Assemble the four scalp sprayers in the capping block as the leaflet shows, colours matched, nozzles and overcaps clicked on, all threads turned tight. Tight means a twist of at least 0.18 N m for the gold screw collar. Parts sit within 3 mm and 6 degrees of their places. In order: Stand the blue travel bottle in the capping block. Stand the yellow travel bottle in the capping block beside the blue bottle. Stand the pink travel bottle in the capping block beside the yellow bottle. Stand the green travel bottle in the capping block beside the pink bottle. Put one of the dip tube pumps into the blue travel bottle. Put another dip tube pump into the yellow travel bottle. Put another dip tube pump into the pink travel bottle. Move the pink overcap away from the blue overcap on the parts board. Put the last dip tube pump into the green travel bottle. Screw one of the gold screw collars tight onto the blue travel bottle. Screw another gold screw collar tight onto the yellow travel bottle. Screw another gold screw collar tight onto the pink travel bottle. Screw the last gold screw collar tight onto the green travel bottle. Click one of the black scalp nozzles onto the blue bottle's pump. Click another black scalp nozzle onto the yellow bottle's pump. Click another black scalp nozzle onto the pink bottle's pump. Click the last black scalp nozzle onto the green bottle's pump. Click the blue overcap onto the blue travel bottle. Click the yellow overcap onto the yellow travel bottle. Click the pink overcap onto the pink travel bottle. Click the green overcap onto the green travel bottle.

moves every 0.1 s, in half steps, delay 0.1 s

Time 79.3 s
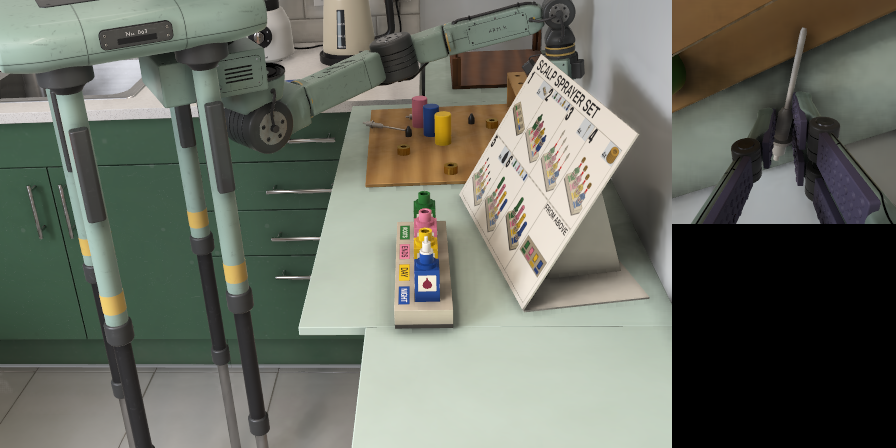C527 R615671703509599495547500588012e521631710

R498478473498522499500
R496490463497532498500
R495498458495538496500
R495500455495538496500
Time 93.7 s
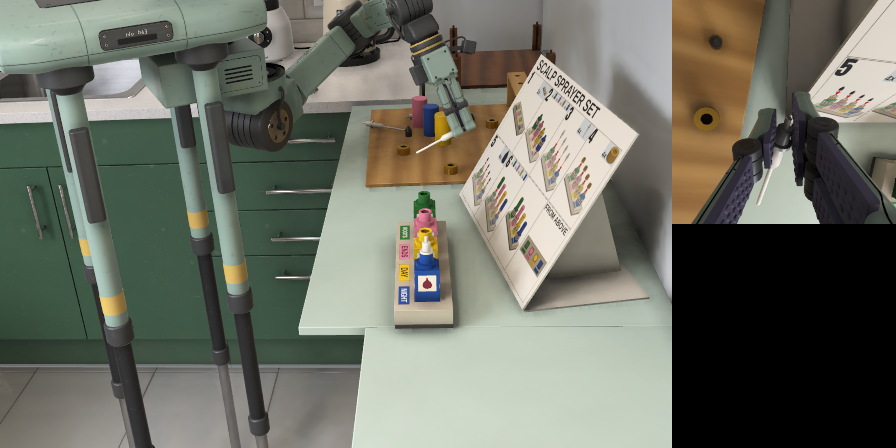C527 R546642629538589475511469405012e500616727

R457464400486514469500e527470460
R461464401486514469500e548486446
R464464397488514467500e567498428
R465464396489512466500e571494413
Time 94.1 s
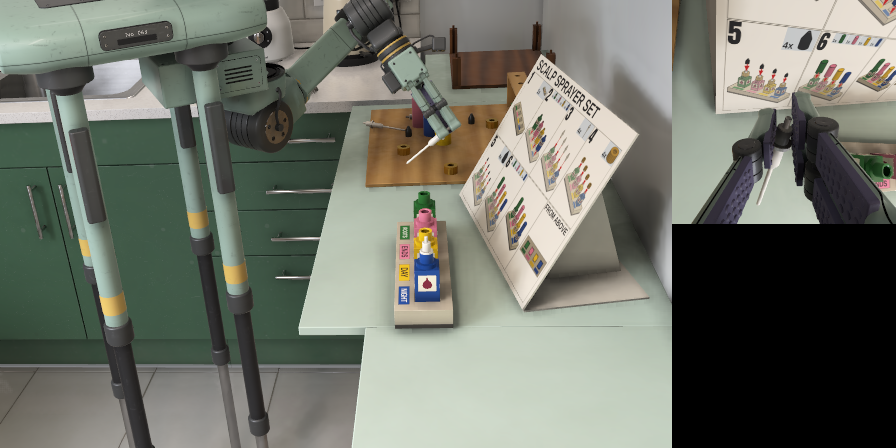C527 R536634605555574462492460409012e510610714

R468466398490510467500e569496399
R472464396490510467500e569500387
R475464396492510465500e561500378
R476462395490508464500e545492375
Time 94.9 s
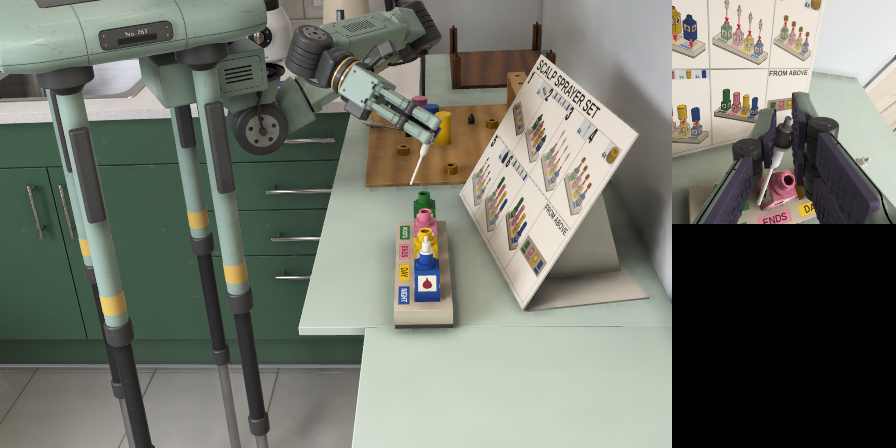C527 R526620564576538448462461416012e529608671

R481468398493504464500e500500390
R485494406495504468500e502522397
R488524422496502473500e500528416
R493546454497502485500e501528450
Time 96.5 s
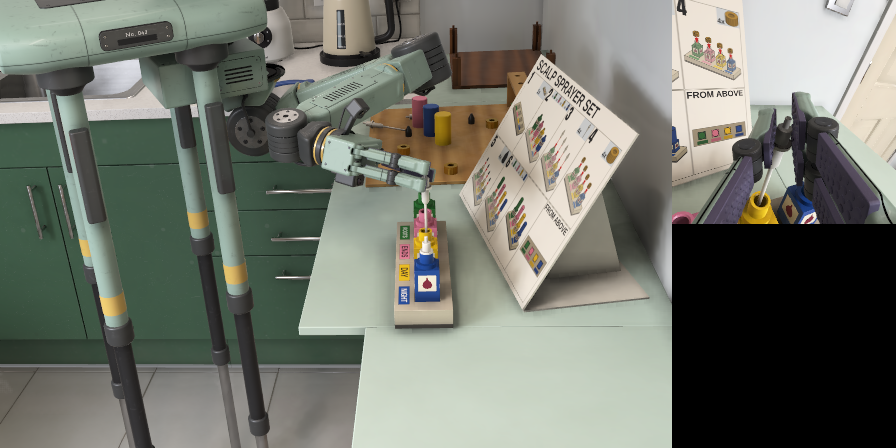C527 R521630537582509443447472420011e531616639

R498554499
R500550500
R502544501
R502532501
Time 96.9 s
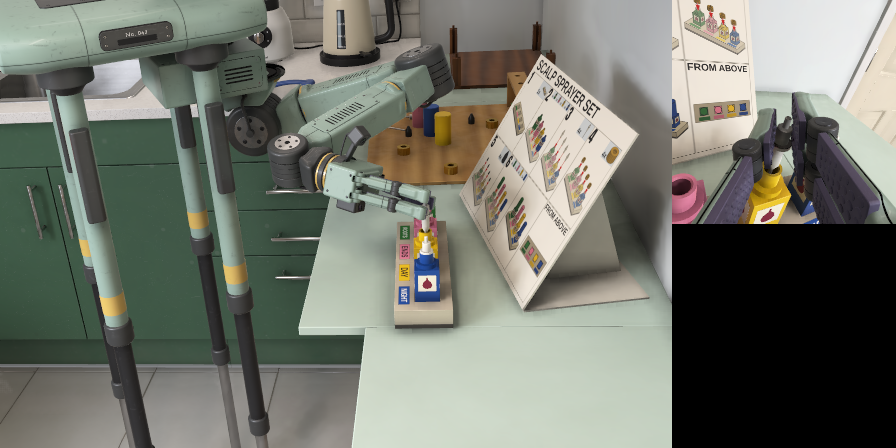C527 R521640537582509443447473419011e532620637

R500520500
R500510500
hold
hold
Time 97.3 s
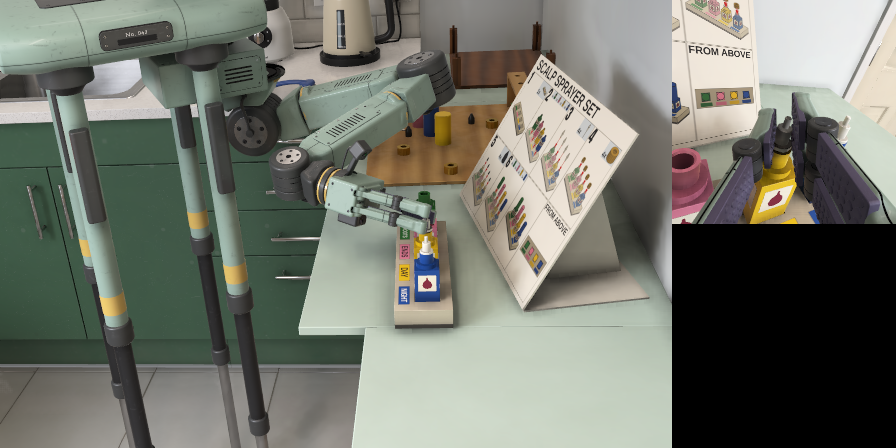C527 R521645537582510443447473419011e532622636

hold
R500500500500500500518
hold
hold
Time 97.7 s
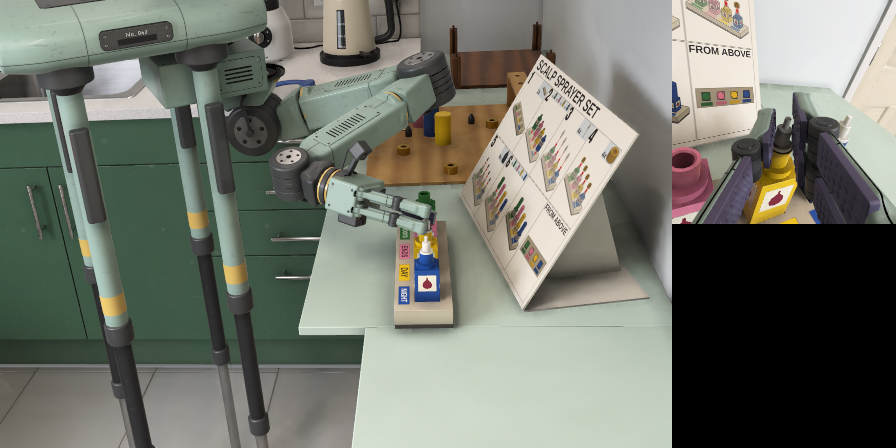C527 R521645537582510443448473419018e532622636

hold
hold
hold
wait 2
R500470500
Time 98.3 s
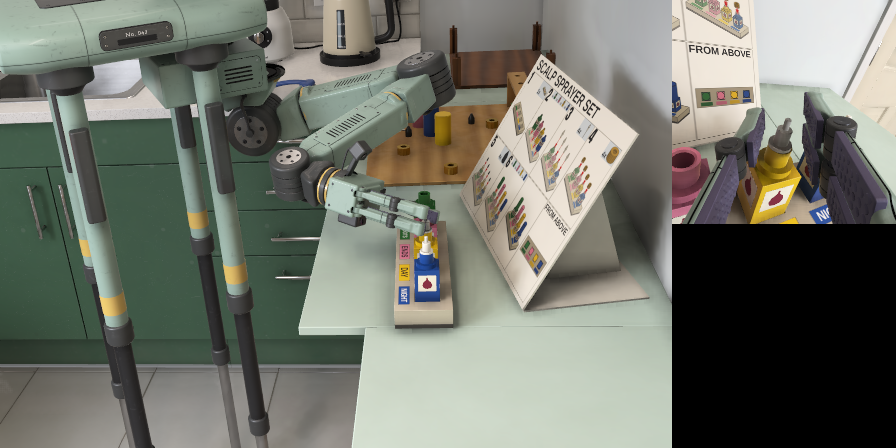C527 R521645537582510443447473419030e532622636

R500436500499500502500
R500408497e490458515
R502396501498500503500e488454518
R503396515498498506500
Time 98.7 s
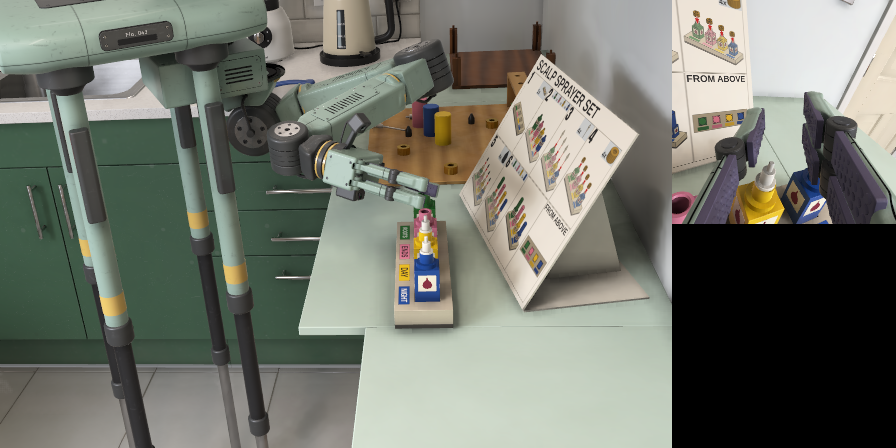C527 R521628537582510443448471420030e531615639

R505406535500498513500
R513442567503498522500
R518482593505498529500
R521516606505496532500
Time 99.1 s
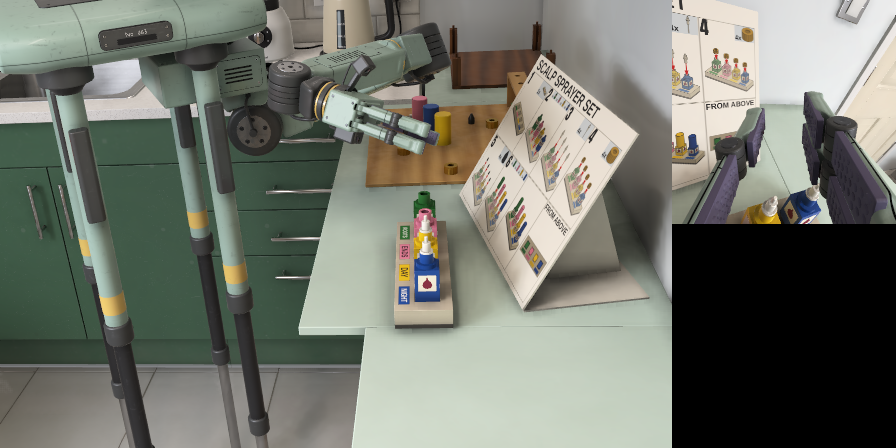C527 R523615547581521444453466419030e531612647

R520530610504494537500e513532600
R517534608496488540500e497508613
R511532608484482546500e486502617
R506528615475474551500e476502624
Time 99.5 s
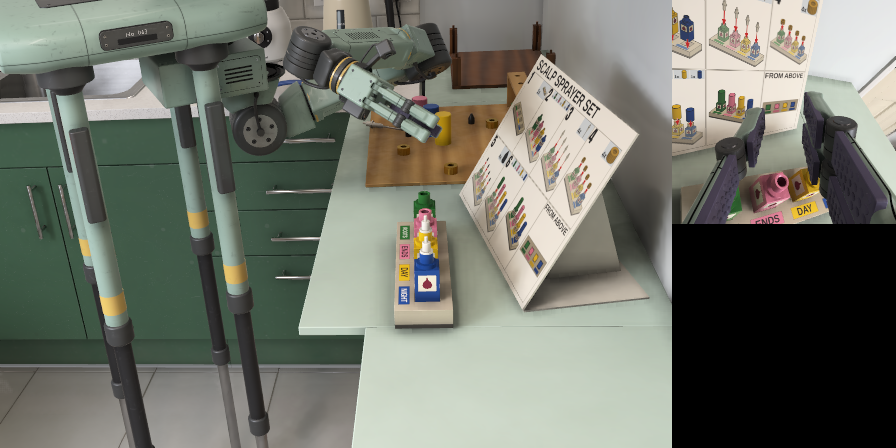C527 R526621572574543448471451418030e533618675

R505526613469468552500e467506622
R503526612468464554500e457510622
R503526612469462552500e454524616
R503526615471458553500e455540605
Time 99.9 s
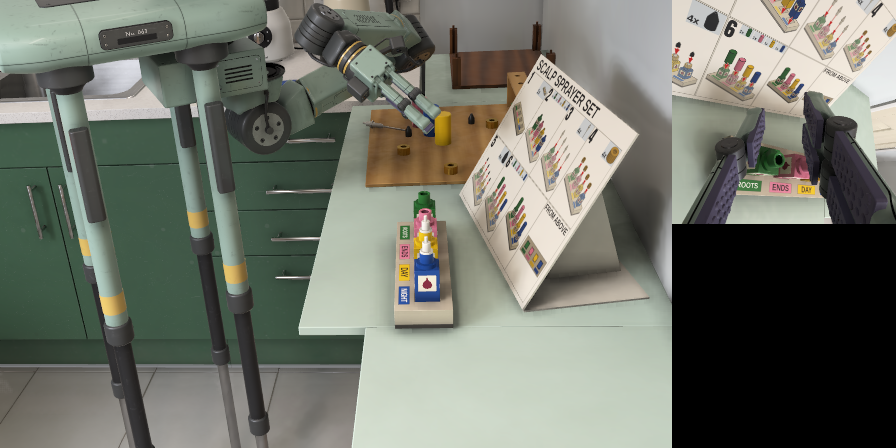C527 R527625593568557453506432427030e527619694

R503524615472456552500e442536605
R503524615473454550500e437540598
R503524612474452549500e436544587
R503526615477448548500e417530592
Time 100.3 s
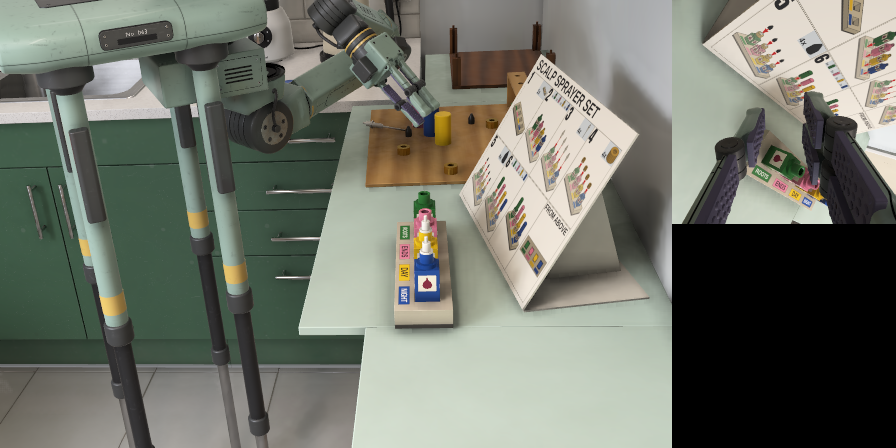C527 R527631620557571460556430456030e512631721

R503526612480448548500e412526586
R499524614481446546500e398514577
R497524613482444542500e391510570
R495522613485442542500e393504558
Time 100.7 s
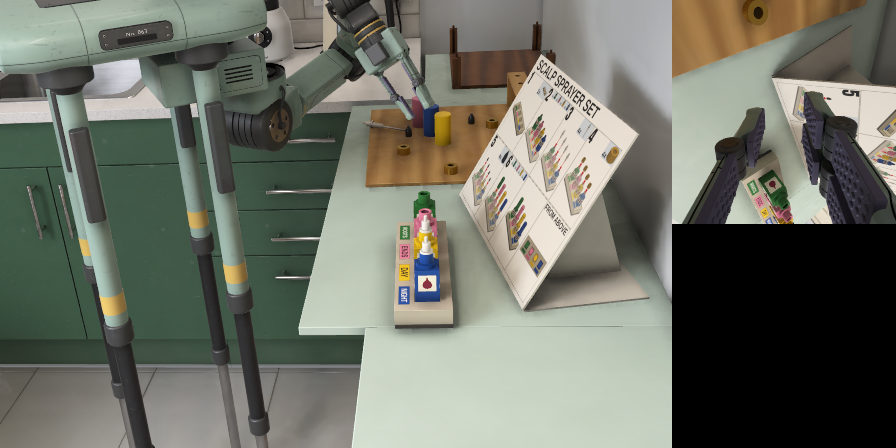C527 R527636643546583468586449493030e491635738

R490522612486442540500e382492549
R484522610489440540500e380486542
R480522609491440537500e371472531
R475522613493438535500e373470519
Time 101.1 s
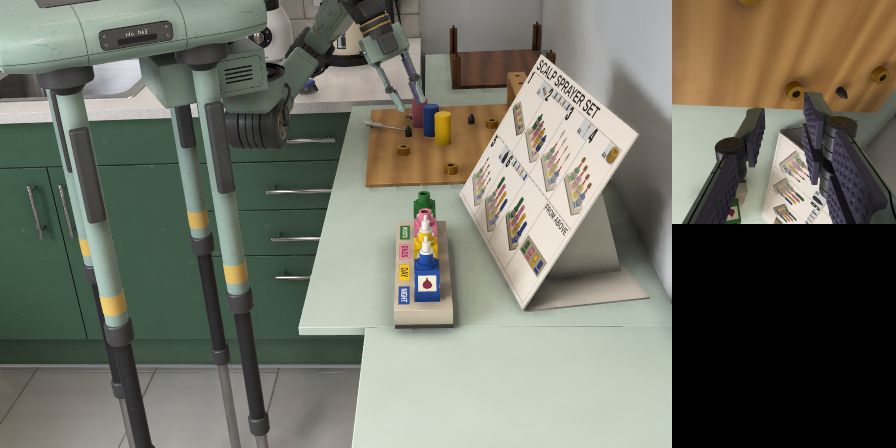C527 R525639663535591476592473530030e473634745

R470522612495436535500e370456507
R467520609498436532500e383458496
R464520607501436531500e389450486
R457520606503434528500e392446476
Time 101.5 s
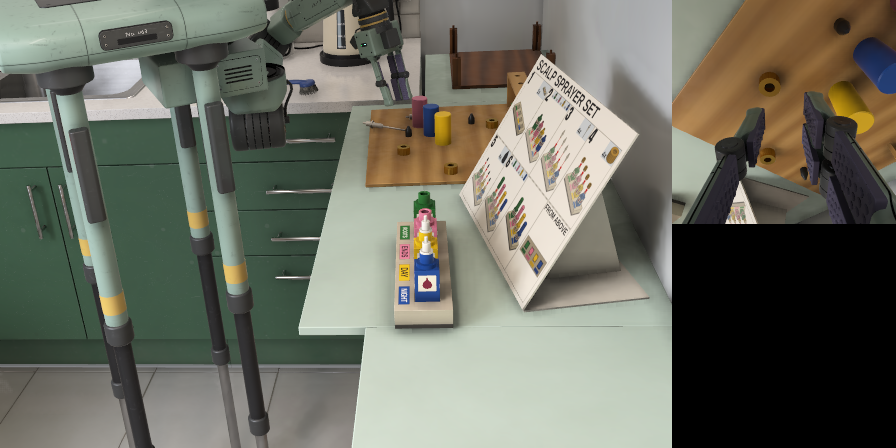C527 R517645689519597486568497573030e441625747

R454520604504436527500e407454472
R452518602507438523500e424468473
R453518598508438522500e439474474
R457516583511446519500e453478478
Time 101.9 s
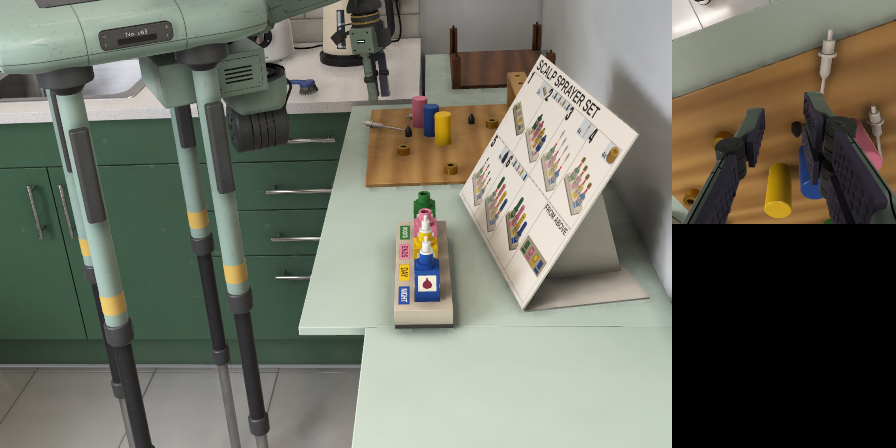C527 R509648708507600494533503594030e426619743

R468512559510462513500e470482484
R484506536507478508500
R494502513
hold
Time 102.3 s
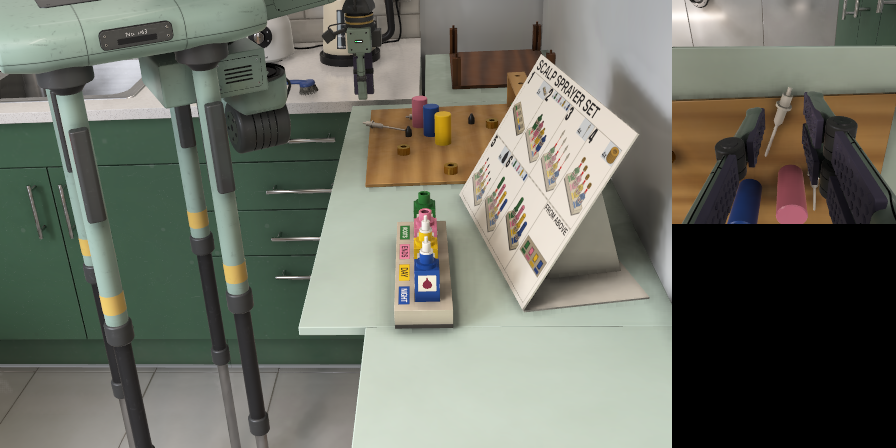C527 R503650719500600499509501600030e419615739

hold
R502520501
R502542501500502500500
R502558501
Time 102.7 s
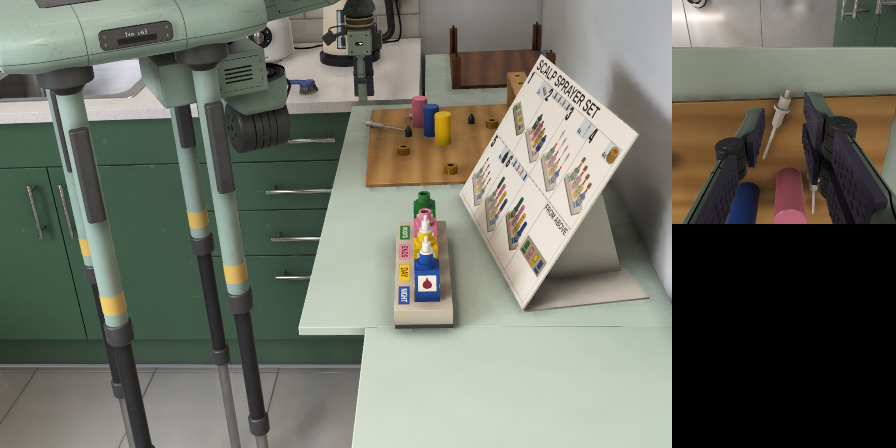C527 R503654719500600500510500599030e419617740

R500562500e492528507
R500554500e492522504
R500544500e493516502
R500534500e496514502
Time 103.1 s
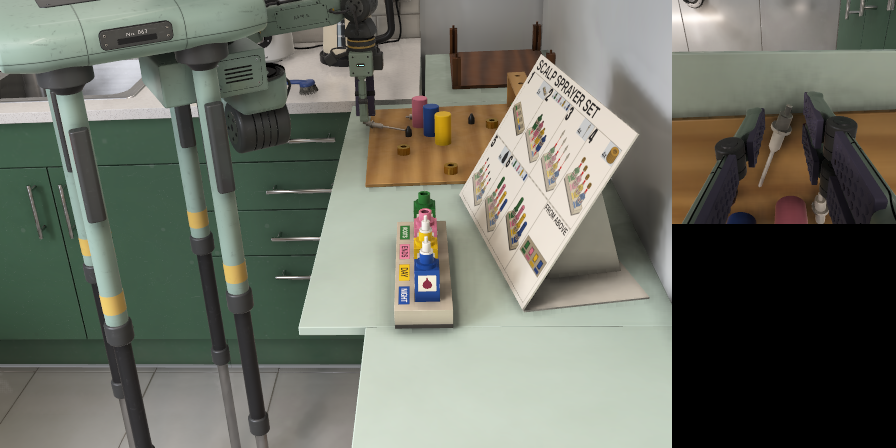C527 R503666720499600500510500599030e417622741

R500524500e498514503
R500512500
R500504500
hold
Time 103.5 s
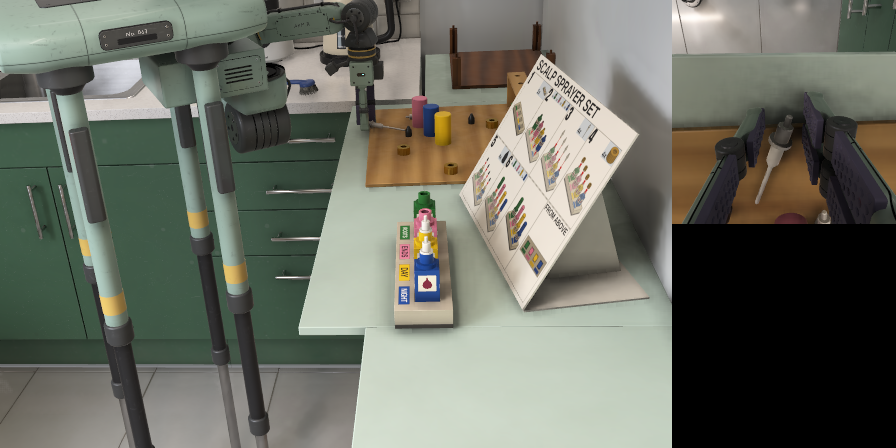C527 R503669720500600500510500599030e417624741

R500500500500502500470
hold
R500500500500500500500
hold
hold
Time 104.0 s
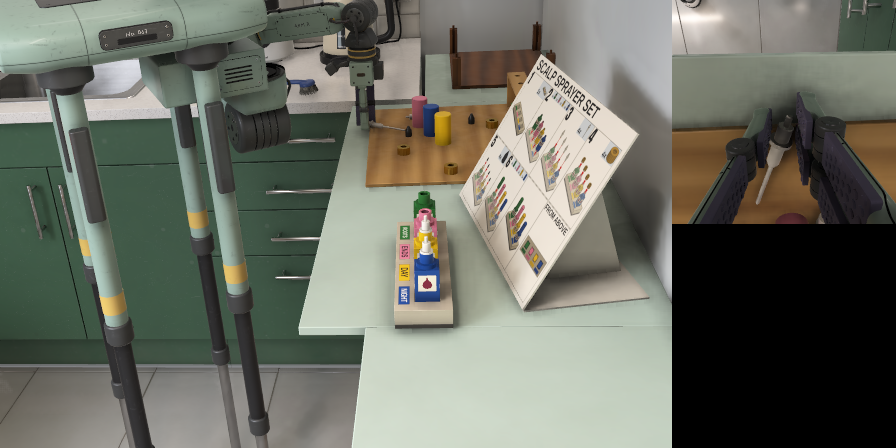C527 R503669720500600500511500599013e417624741

hold
hold
hold
hold
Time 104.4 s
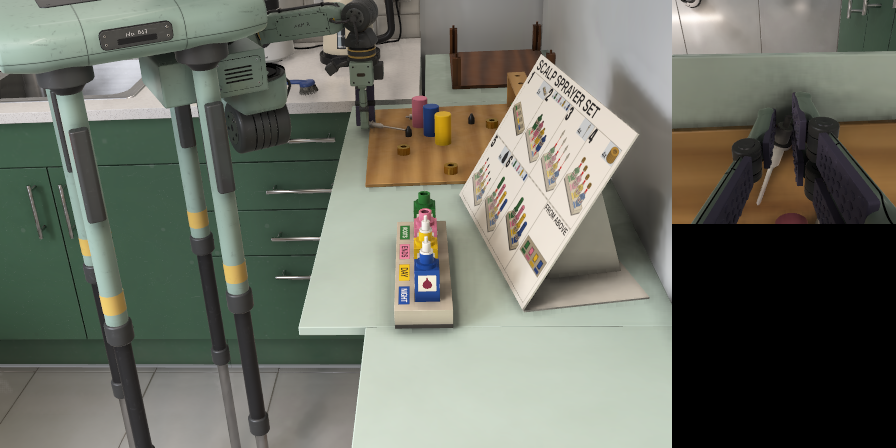C527 R503669720500600500511500599012e417624741

hold
R501472498
R501442496500498500500
R508420483497494500500e516454492
